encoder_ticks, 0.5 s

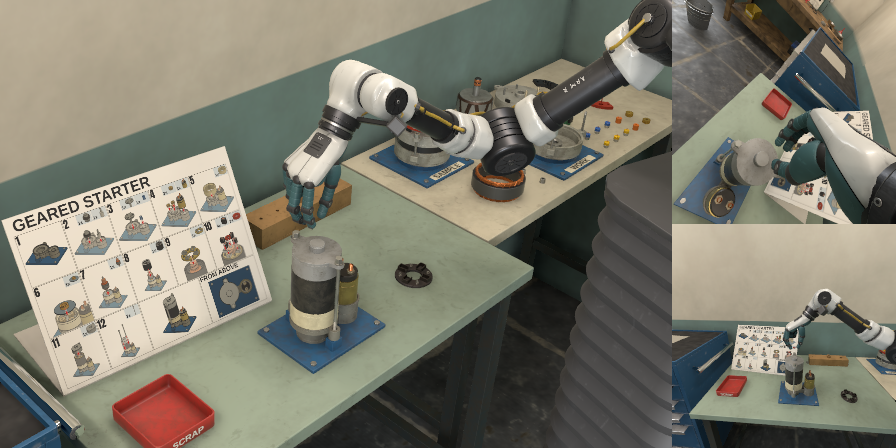R joints 28 29 97 39 -87 -13, 543 -357 259, 0 -1 -100, 95 32 0, 18, tips 15 30 125, 24 63 126, 6 64 125, -10 40 66, -22 39 60. Torso joints 449. Base. Camera 1197 760 1107, -44 -71 -56, -86 50 5
2362,2376,3149,2490,1055,1905,18,15,30,125,24,63,126,6,64,125,-10,40,66,-22,39,60,449,0,0,2048

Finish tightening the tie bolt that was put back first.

2396,2388,3103,2637,1002,1695,18,15,30,125,24,63,126,7,63,125,-10,40,66,-21,39,60,449,0,0,2048
